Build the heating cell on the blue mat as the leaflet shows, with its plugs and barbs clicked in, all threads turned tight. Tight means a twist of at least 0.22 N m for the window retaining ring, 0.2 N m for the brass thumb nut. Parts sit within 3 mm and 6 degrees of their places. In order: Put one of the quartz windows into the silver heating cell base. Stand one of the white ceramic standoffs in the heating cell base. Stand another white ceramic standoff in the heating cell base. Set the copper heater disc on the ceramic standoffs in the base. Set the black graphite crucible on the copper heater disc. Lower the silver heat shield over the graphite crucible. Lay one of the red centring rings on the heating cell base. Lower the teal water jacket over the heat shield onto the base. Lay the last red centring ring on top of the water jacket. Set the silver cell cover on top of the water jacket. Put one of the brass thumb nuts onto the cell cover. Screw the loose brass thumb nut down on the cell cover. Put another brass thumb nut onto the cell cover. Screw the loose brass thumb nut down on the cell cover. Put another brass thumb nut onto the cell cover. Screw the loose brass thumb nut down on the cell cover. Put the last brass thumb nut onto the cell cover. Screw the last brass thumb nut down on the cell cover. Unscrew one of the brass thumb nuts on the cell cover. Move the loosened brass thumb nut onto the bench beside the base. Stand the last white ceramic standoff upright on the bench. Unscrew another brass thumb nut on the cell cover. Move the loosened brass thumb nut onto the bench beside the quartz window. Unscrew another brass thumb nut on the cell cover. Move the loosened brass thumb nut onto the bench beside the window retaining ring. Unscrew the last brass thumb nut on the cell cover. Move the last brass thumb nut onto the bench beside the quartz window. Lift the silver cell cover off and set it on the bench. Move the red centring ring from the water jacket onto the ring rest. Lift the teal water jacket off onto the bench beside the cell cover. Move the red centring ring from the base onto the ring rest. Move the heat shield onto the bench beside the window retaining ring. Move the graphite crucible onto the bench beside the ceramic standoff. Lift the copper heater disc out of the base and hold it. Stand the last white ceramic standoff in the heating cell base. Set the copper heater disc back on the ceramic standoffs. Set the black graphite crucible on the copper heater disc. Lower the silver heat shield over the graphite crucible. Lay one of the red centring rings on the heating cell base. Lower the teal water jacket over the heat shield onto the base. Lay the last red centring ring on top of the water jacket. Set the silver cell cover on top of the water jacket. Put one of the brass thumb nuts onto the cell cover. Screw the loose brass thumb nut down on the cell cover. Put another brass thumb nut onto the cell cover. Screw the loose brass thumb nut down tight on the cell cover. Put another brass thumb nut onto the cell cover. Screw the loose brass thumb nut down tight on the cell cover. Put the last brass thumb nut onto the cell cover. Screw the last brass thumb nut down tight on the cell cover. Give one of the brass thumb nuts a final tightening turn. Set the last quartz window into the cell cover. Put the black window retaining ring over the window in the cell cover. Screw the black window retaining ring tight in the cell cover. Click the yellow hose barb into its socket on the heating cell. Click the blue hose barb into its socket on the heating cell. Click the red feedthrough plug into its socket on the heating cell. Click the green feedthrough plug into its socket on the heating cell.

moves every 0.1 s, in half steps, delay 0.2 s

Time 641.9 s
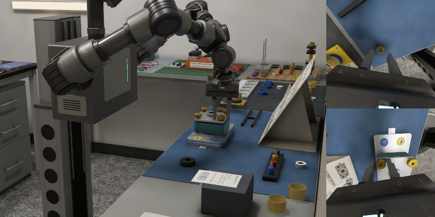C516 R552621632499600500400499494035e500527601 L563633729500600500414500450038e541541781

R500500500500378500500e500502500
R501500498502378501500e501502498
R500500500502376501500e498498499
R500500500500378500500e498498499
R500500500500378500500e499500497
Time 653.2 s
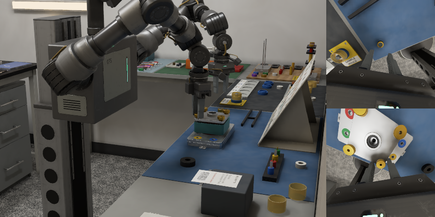C516 R532621640500600500535500406033e494519598 L563621729500600500414500450038e537536782

hold
R500500500502502501500
R500500500502516501500
R500500500500532500490
R500500500500538500500
R500500500500540500500
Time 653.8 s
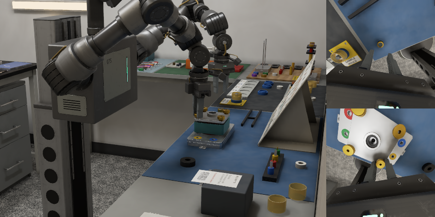C516 R532621640500600500527500404025e495520597 L563621729500600500414500450038e537536782

R500500500500540500500 L500500500
R500500500500540500500e502504496
R500500500500540500500
R500500500500540500500
R500500500500540500500
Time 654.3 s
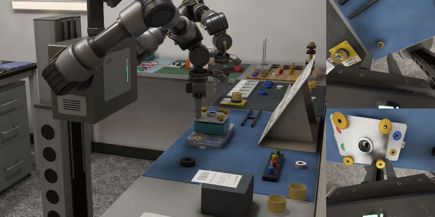C516 R532621640500600500491500400025e496522596 L563621729500600500414500450038e537536782

R500500500500540500500
R500500500500540500500
R500500500500540500500
R500500500500540500500
R500500500500540500500e501502498
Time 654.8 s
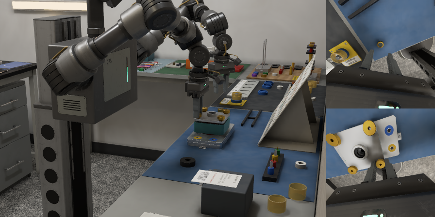C516 R532621640500600500456500410025e497524594 L563621729500600500414500450038e537536782

R500500500500540500500
R500500500500540500500
R500500500500540500500
R500500500500538500500
R500500500500540500500
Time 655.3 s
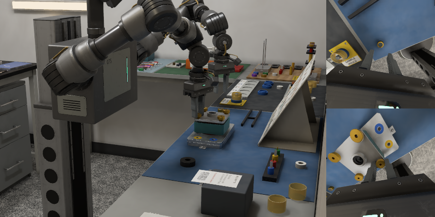C516 R532621640500600500426500432025e498525593 L563621729500600500414500450038e537536782

R500500500500540500500
R500500500500540500500
R500500500500538500500
R498500499500540500500
R498500499500540500500e501502498
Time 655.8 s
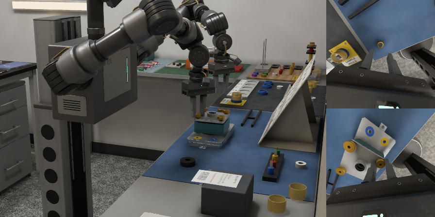C516 R532621640500600500407500463025e499528591 L563621729500600500414500450038e537536782

R498500499500540500500
R498500499500540500500
R498500499499540502500
R498500499499538502500
R498500499500530500500
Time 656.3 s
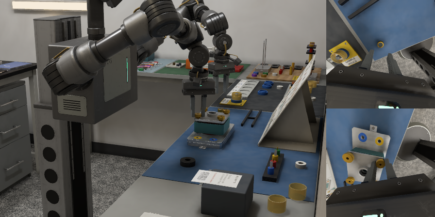C516 R533621640500600500400500498025e500529591 L563621729500600500414500450038e537536782

R498500499500520500500
R500500500500490500500
hold
R500500500500492500500
hold
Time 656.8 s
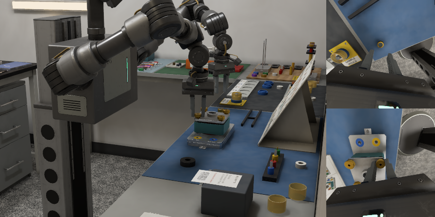C516 R533621640500600500400500510025e500530591 L563621729500600500414500450038e537536782

hold
R500500500500512500500
R500500500500522500500
R500500500500520500500
hold
hold
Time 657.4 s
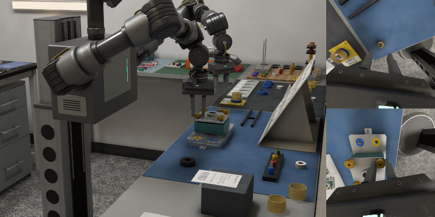C516 R533621640500600500402500517025e500530590 L563621729500600500414500450038e537536782

R500500500500502500510
hold
hold
hold
R498496499 L500500500500498500500
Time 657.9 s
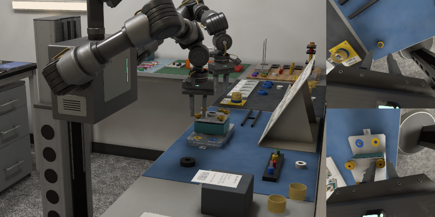C516 R533621640500600500402500519035e500530590 L563621729500600500414500450038e537536782

R498474495500498500500 L500500500500486500500
R496454483500488500527 L500500500500468500500
R489462448500458500500 L501500498500450500500
R481484410500430500500e457472430 L501500498500434500500
R478504385500414500500e451480415 L502500496500426500500
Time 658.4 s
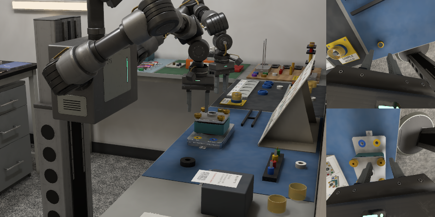C516 R532614636500600500400500506062e496526586 L564621729500600500426500433038e538537782

R476514380500410500500e451490415 L500506496500428500500
R475520382500408500500e450498417 L500532500500454500500
R475518383500408500500 L500558500500482500500
R477518382499408502500 L499556502
R478524385499412502500 L500538500
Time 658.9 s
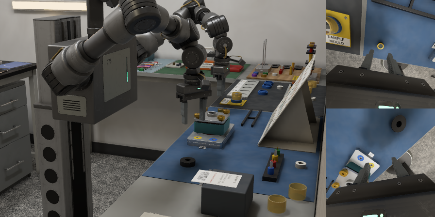C516 R525617605501600501427501432062e483523564 L564627729500600500466500406038e540540782

R480542403500418500500 L500522500
R482556428498432499500e484542446 L500512500
R491556459498460499500e502546464 L500504500
R498544484
R501528498
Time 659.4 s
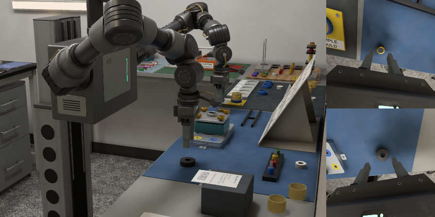C516 R521629583500600500481500402062e476532549 L564633729500600500466500406038e542544782

R499516502
R500506500500498500500
R500502500
R500500500500500500500
hold
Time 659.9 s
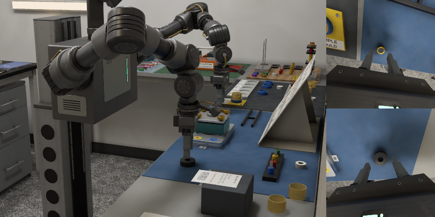C516 R521633582500600500483500401062e478535548 L564633729500600500466500406038e542544782

L500502500
L501516498
L501530498
L501530498
L500524500
L500514500
